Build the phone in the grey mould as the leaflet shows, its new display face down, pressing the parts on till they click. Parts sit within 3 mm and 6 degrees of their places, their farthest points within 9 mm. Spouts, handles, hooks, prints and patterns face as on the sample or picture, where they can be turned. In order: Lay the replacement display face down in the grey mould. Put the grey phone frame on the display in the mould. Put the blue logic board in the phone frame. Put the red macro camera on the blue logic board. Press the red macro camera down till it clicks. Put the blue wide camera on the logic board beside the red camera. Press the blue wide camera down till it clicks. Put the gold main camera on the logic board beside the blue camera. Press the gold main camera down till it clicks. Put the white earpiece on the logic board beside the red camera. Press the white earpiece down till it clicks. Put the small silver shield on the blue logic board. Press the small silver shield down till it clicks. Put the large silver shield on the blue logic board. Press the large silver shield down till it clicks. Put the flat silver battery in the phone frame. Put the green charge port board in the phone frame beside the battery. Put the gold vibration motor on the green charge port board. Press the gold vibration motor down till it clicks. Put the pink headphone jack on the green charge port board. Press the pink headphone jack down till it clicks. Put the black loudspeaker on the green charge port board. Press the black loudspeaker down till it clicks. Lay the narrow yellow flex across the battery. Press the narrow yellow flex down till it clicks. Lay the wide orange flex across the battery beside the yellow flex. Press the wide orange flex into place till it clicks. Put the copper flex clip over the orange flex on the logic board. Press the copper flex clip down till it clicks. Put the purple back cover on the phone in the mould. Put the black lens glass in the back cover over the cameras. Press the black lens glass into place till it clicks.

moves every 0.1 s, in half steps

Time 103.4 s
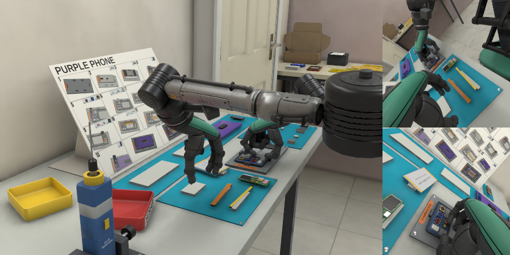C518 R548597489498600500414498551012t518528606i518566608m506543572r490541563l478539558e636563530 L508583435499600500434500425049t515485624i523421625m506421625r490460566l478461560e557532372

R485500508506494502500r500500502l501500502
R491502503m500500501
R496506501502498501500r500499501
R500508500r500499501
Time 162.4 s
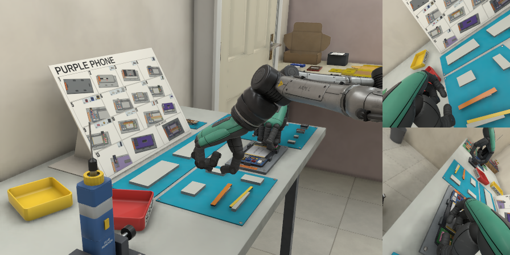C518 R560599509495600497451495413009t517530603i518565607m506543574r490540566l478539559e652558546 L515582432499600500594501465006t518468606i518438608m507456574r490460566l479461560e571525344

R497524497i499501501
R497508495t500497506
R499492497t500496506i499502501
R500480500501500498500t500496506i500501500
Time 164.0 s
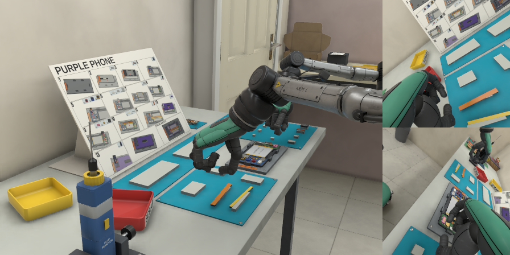C518 R568591522498600501452499413014t517526606i517568608m507543574r490540566l478539559e659554550 L514582432500600500594500465006t518468606i518438608m507456574r490460566l479461560e571525344

R561492586e561480527
R563496589501500498500e559478525
R560498590e555480519
R562502590e550482515
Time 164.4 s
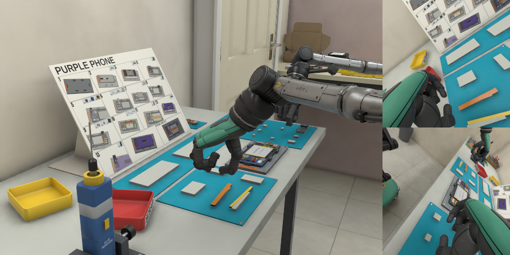C518 R581590540498600501452500413015t517526606i517568608m507543574r490540566l478539559e671550555 L514582432500600500594500465006t518468606i518438608m507456574r490460566l479461560e571525344

R563506589499498496500
R560510584
R555512580
R546516567
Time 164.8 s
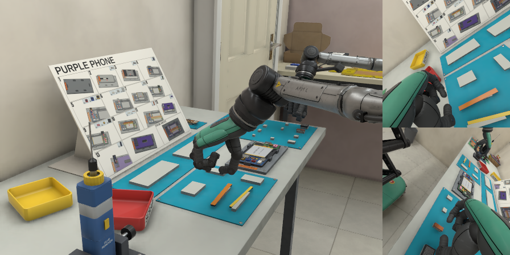C518 R592592557500600500452500412015t517526606i517568608m507543574r490540566l478539559e680547557 L514582432500600500594500465006t518468606i518438608m507456574r490460566l479461560e571525344

R538518554
R523520534
R513518519
R505512506
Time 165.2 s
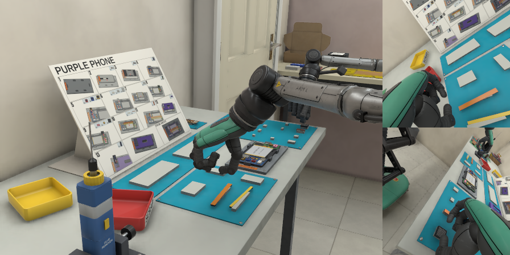C518 R597596563500600500452500412015t517526606i517568608m507543574r490540566l478539559e682547557 L514582432500600500594500465006t518468606i518438608m507456574r490460566l479461560e571525344

R501504503
hold
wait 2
R500506500
R499512502
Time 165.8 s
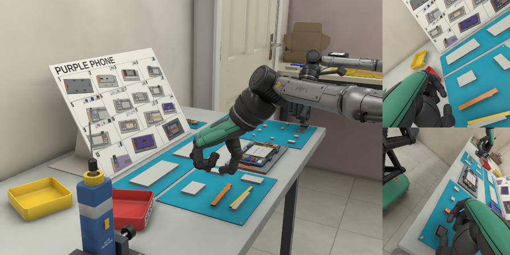C518 R597596563500600501452500412015t517526606i517568608m507543574r490540566l478539559e682547557 L514582432500600500594500465006t518468606i518438608m507456574r490460566l479461560e571525344

R499516502
R499514502
R500510500
R502506501
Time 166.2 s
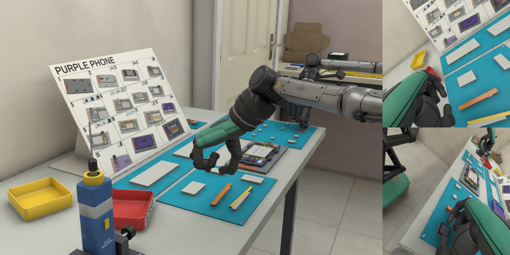C518 R597599564500600500452500412015t517526606i517568608m507543574r490540566l478539559e682548557 L514582432500600500594500465006t518468606i518438608m507456574r490460566l479461560e571525344

hold
R502502501
hold
Rt500505500i500495500
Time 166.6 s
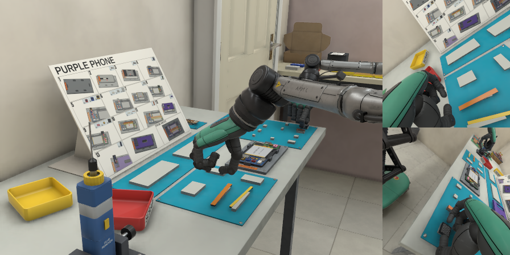C518 R597600564500600501452501412015t517526606i517568608m507543574r490540566l478539559e682549557 L514582432500600500594500465006t518468606i518438608m507456574r490460566l479461560e571525344

hold
Ri500495500
Rt500502500i501495500
Rt500498499i500499499
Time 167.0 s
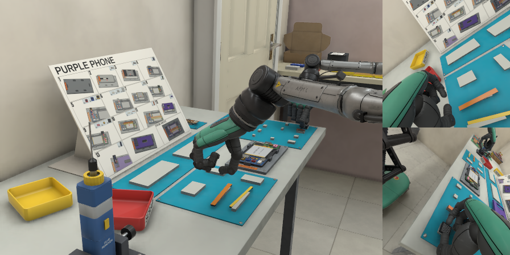C518 R597600564500600501452500412008t517530607i518563608m507543574r490540566l478539559e682549557 L514582432500600500594500465006t518468606i518438608m507456574r490460566l479461560e571525344

Rt500499499i500498498m500500498r500500498l501500499
R500500500t500500499m500500497r500500497l501500497
Rt500502499i500497499m500500497
Rm500500497r500500497
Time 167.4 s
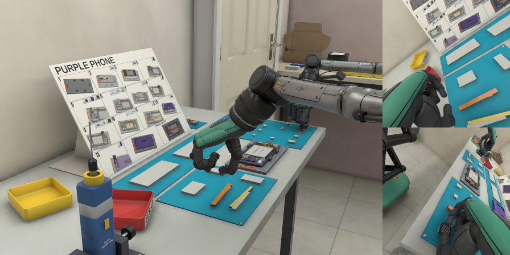C518 R597600564500600501452501412009t517529606i518562607m507543572r490540563l479539557e682549557 L514582432500600500594500465006t518468606i518438608m507456574r490460566l479461560e571525344

Rm500500497r500501498l500501498
hold
R499498497r500501499
R492488491
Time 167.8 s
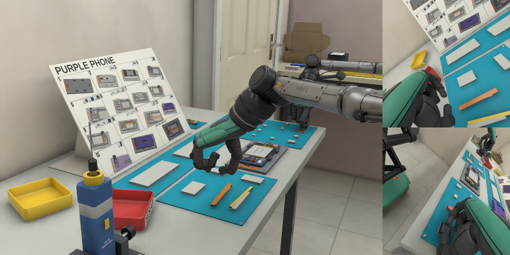C518 R597600564500600501452500412009t517529606i518562608m507543569r490541561l479540555e682549557 L514582432500600500594500465006t518468606i518438608m507456574r490460566l479461560e571525344

R481476481500502500500
R458472460
R437474439e459502498
R424480422
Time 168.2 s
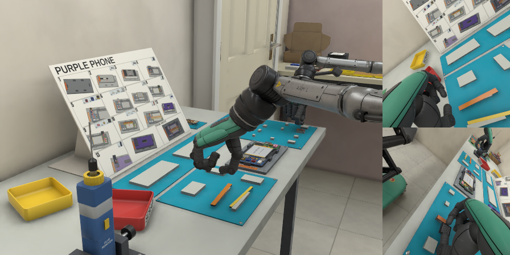C518 R589595556500600500452500412009t517529606i518562608m507543569r490541561l479540555e677549557 L514582432500600500594500465006t518468606i518438608m507456574r490460566l479461560e571525344

R419484418500502500500
R417490416
R417494416499504502500
R417500418
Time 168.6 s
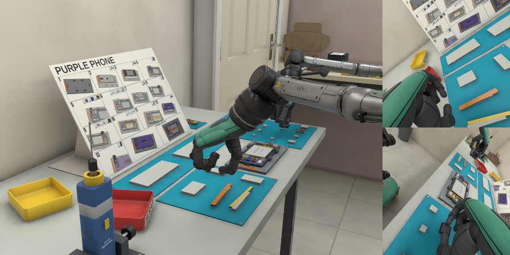C518 R573593540500600500450500413009t517529606i518562608m507543569r490541561l479540555e664552553 L514582432500600500594500465006t518468606i518438608m507456574r490460566l479461560e571525344

R418502420499504502500
R427506425
R437508434e444502470
R449512449501502503500e455500476
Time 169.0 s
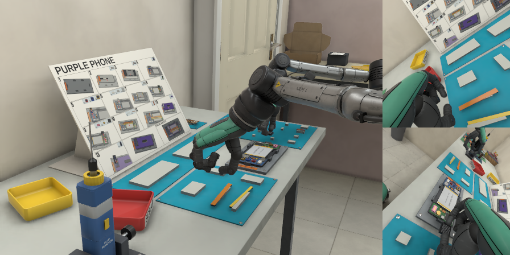C518 R559594526500600500449500414009t517529606i518562608m507543569r490541561l479540555e650554547 L514582432500600500594500465006t518468606i518438608m507456574r490460566l479461560e571525344

R458512460
R473516473499502502500
R484514485
R494510494
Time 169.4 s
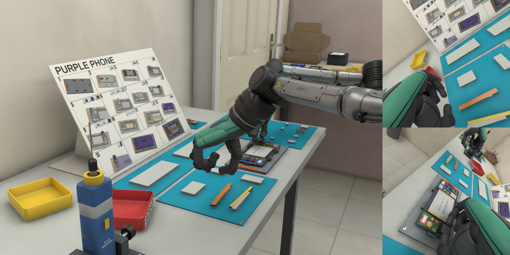C518 R551596519499600500448500415009t517529606i518562608m507543569r490541561l479540555e644554543 L514582432500600500594500465006t518468606i518438608m507456574r490460566l479461560e571525344

hold
hold
hold
R502502501498500499500
R502504501497500497500
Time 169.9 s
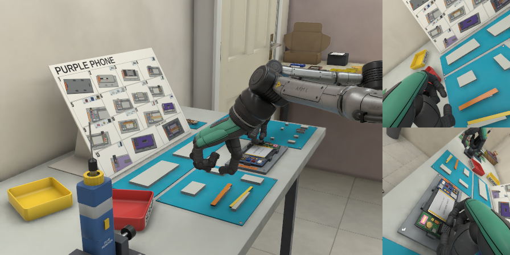C518 R551597518499600500448499415009t517529606i518562608m507543569r490541561l479540555e644554543 L514582432500600500594500465006t518468606i518438608m507456574r490460566l479461560e571525344

R502504501
R500502500498500499500
R502502501498500499500
R502502501t500501500
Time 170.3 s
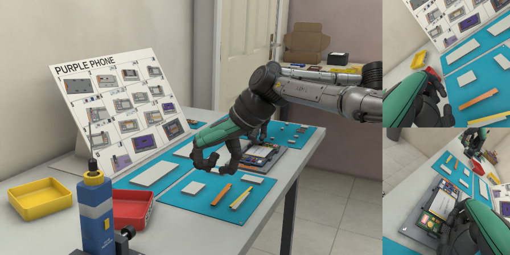C518 R551598518500600498448498415009t517529606i518562608m507543569r490541561l479540555e644555542 L514582432500600500594500465006t518468606i518438608m507456574r490460566l479461560e571525344

Ri500499500
Rt500499500i500501500
Rt500498500
Ri500502500
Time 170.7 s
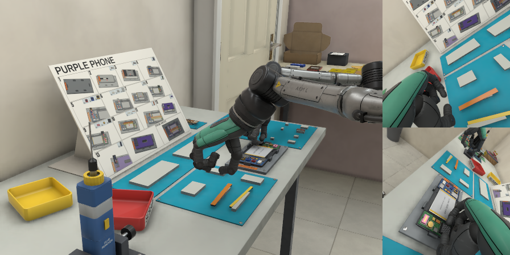C518 R551598518501600498448498415010t517529606i518563608m507543569r490541561l479540555e644555542 L514582432500600500594500465006t518468606i518438608m507456574r490460566l479461560e571525344

hold
Ri500502500m500500502r500500501l500499501
Rm500500503r500500502l500499502
Rm500500504l500499503
Rm500500503r500500502
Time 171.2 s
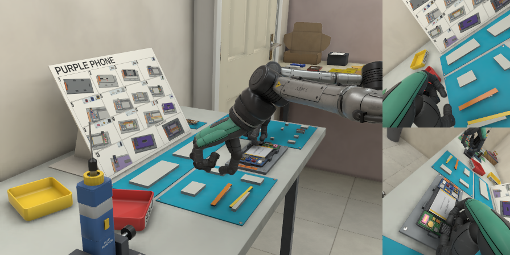C518 R551598518501600498448498415012t517528606i518565608m507543572r490541563l478539557e644555542 L514582432500600500594500465006t518468606i518438608m507456574r490460566l479461560e571525344

Rr500500502l500500502
Rm500500501
R500498500r500500502
R500494500r500499501
R501490498
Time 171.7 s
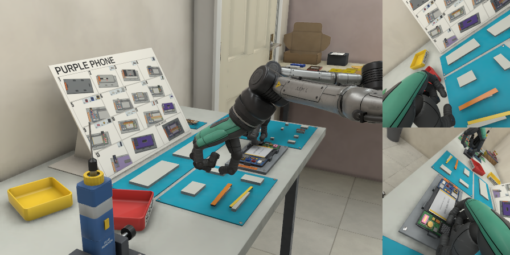C518 R551598518501600498448498415012t517528606i518565608m507543574r490540566l478539559e644555542 L514582432500600500594500465006t518468606i518438608m507456574r490460566l479461560e571525344

R499490497l501500501
R495494494499498502500
R493496487499496504500
R491498482500494506500
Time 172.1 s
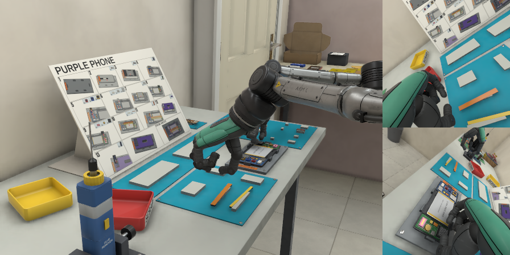C518 R550597516499600497450497414012t517528606i518565608m507543574r490540566l479539560e643554542 L514582432500600500594500465006t518468606i518438608m507456574r490460566l479461560e571525344

R491500482500494506500
R494502486501496504500
R496504492499498502500
R499506497
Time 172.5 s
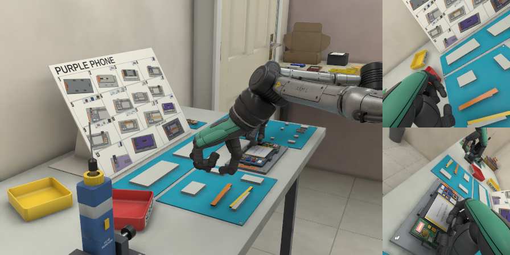C518 R549597514496600497452496412012t517528606i518565608m507543574r490540566l479539560e642555541 L514582432500600500594500465006t518468606i518438608m507456574r490460566l479461560e571525344

R500508500
R500512500
R500520500
R501526498t500500501
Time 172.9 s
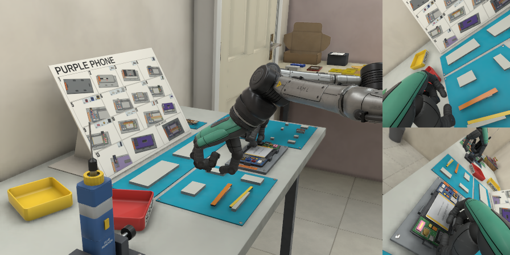C518 R549598514496600497452496412011t517529605i518565608m507543574r490540566l479539560e642556541 L514582432499600500594501465006t518468606i518438608m507456574r490460566l479461560e571525344

R501532498
R501534498
hold
Rt500498504
Ri499501501
R499524496t500497505
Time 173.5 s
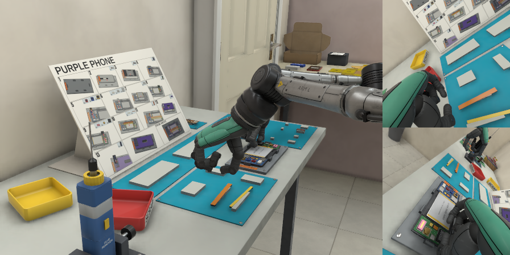C518 R549599515495600498452496413010t517530603i518565607m507543574r490540566l479539560e642556541 L515582432499600500594501465006t518468606i518438608m507456574r490460566l479461560e571525344

R499506496
R499492497t501496506
R500480500501500498500t501496506
R506474508503500499500t501497504
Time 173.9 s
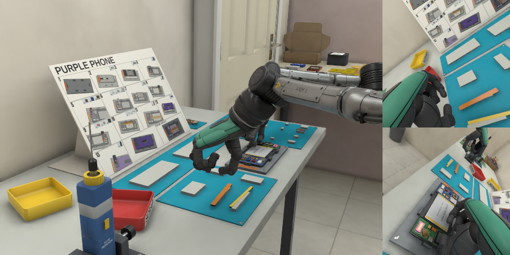C518 R549597514497600498452497412013t517527609i517566608m507543574r490540566l479539560e642555541 L514582432500600500594500465006t518468606i518438608m507456574r490460566l479461560e571525344

R513476519505500497500t501500500
R512486521505500497500t500502497
hold
R501500503
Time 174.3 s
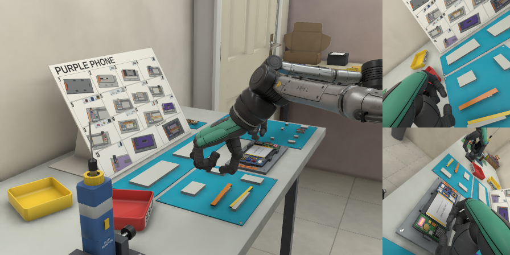C518 R551594518498600501452500412013t518527608i517566608m507543574r490540566l479539560e643554543 L514582432500600500594501465006t518468606i518438608m507456574r490460566l479461560e571525344

R500500500
Rt500501499
hold
hold
R499496496500508500500t500504500i501495500 L498488493
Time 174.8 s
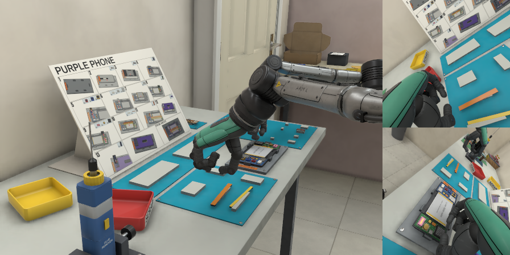C518 R551594518498600501452500413011t518528606i517566608m507543574r490540566l479539560e643554543 L514582432500600500594500465006t518468606i518438608m507456574r490460566l479461560e571525344

R498492487500516500500t500504500e510496509 L495476482
R497488476500528500500t500503500i500498500 L490464459
R494488465500536500500t500507497i501493496m500500499r500500499l500500499 L485464435
R490490451500540500500t500499500i500499500m500500501r500500501l500499500 L480466414
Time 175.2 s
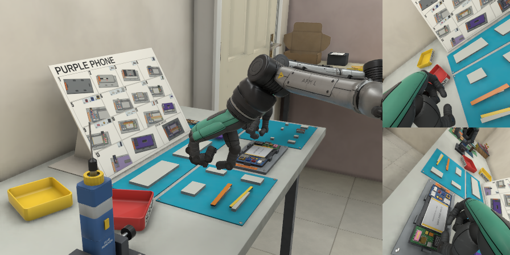C518 R550592512499600501435500424002t518534605i518560606m507543573r490540565l479539559e645553544 L512576422500600500594500465006t518468606i518438608m507456574r490460566l479461560e575524340

R487492440500540500500t500501499i501496499m499500500r499500500l500500499 L477474405
R485494435499540502500t501510495i502490495m500500498r500501498l500500498 L475480404
R485496433497542501500t500500501i500502501m500501500r500501500l500501500 L476488409
R486496431498542499500r500500501l500500501 L480494423
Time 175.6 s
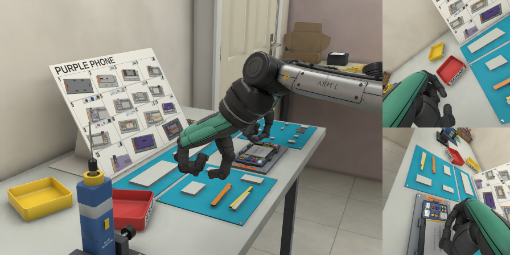C518 R547591499498600501416499446000t518538604i519556606m506544573r490541565l479539559e645555543 L507572403500600500594500465006t518468606i518438608m507456574r490460566l479461560e585524331

R486498431500542500500m500500502 L485500439
R486500431500542500500 L490506459
R485500433500542500500 L493510475
R485500433498542499500 L497508489
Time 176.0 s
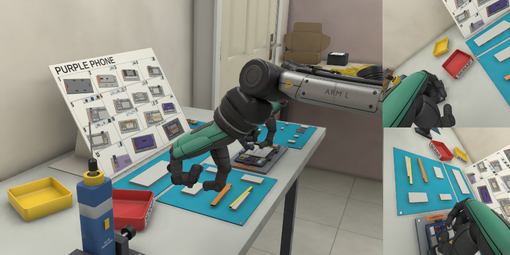C518 R544591485499600501404500472004t518533606i518561608m506543574r490540566l479539560e639557538 L505573396500600500594500465006t518468606i518438608m507456574r490460566l479461560e590524328

R486502431500540500500
R486504431500540500500
R486504431500542500500
R486506431499542502500e458502441
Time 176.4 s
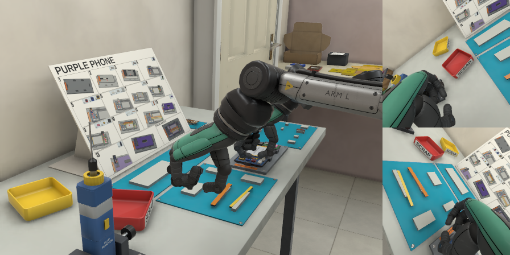C518 R541591471500600501400500500004t518533606i518561608m506543574r490540566l479539560e631559527 L505573396500600500594500465006t518468606i518438608m507456574r490460566l479461560e590524328

R485506433499542502500
R486508437500540500500
R489510440500540500500
R491512449500542500500e465484439
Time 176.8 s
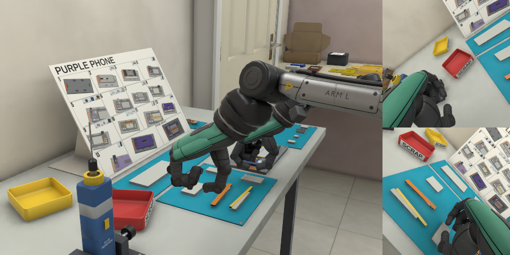C518 R538593459499600500404499528004t518533606i518561608m506543574r490540566l479539560e623559514 L505573396500600500594500465006t518468606i518438608m507456574r490460566l479461560e590524328

R491512455500542500500e463468449
R491512468500542500500e464458455
R496512474500538500500e471462460
R498510485500532500500e480472469
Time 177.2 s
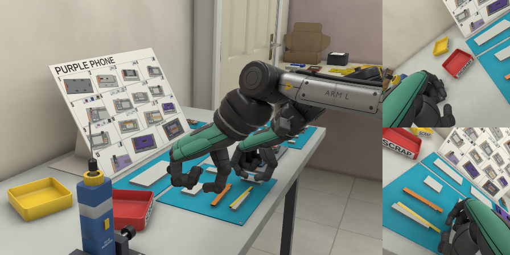C518 R537596452500600500415499553004t518533606i518561608m506543574r490540566l479539560e616552504 L505573396500600500594500465006t518468606i518438608m507456574r490460566l479461560e590524328

R500510492500524500500e488482477
hold
R500502500500504500500
hold
hold
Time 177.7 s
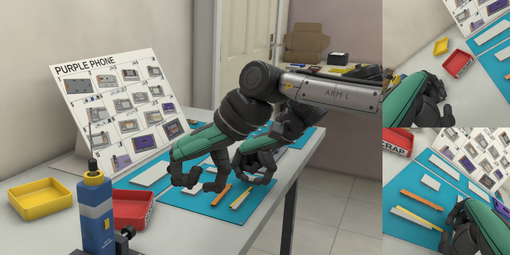C518 R537597452500600500420499560004t518533606i518561608m506543574r490540566l479539560e614550501 L505573396500600500594500465006t518468606i518438608m507456574r490460566l479461560e590524328

R500504500
R500510500e499494504
R500514500498500499500e497490503
R499512502e496490505
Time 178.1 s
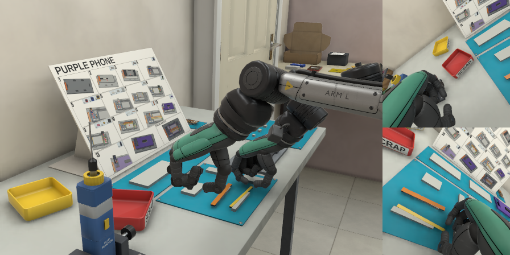C518 R537599452500600500420500560004t518533606i518561608m506543574r490540566l479539560e614549501 L505573396500600500594500465006t518468606i518438608m507456574r490460566l479461560e590524328

R499508502e499496502
R499506502
R500502500
hold
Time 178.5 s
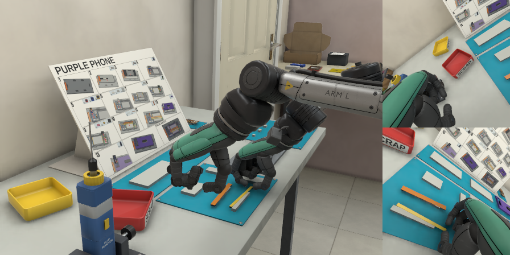C518 R536600452500600499420500560004t518533606i518561608m506543574r490540566l479539560e614549501 L505573396500600500594500465006t518468606i518438608m507456574r490460566l479461560e590524328

hold
Rt500505500i500495500
hold
Ri500495500
Ri501495500
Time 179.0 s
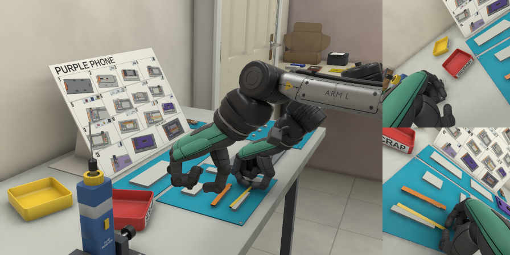C518 R536600452500600499420500560000t518537606i518557608m506543574r490540566l479539560e614549501 L505573396500600500594500465006t518468606i518438608m507456574r490460566l479461560e590524328

Ri501495500
Rt500501500i501495500
Rt500498499i500499499
Rt500500498i500499498m500500498r500500498l500500498
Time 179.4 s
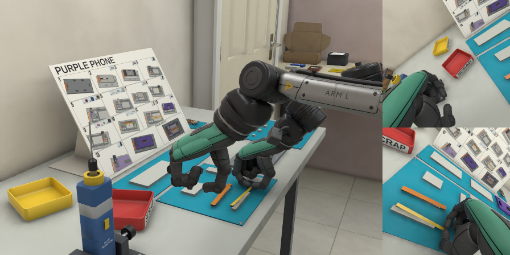C518 R536600452500600499420500560000t518537607i519553609m506543574r490540566l479539560e614549501 L505573396500600500594500465006t518468606i518438608m507456574r490460566l479461560e590524328

Rt500503498i500497498m500500497r500500497
Ri500496499m500500497l501500497
Rm500500497r500500497
Rm500500497r500501498l500501498
